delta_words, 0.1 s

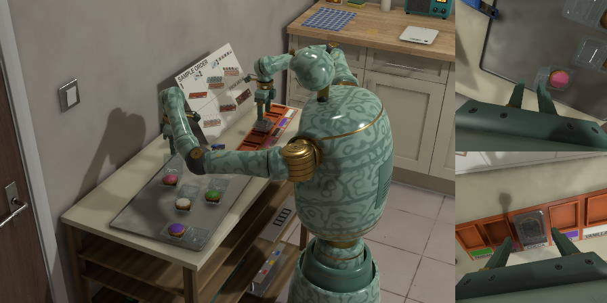R 139 1194 2227, 0 100 -1, 39 1 92, 79. L -203 1166 1900, -1 100 2, -18 2 -98, 26. Base. Camera 1275, 0 53 85, 100 1 0

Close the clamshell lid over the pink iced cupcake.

R near 1 tipaway 0 L left 7 down 1 near 33 tipnear 1 tipright 1 open 14 B500500500
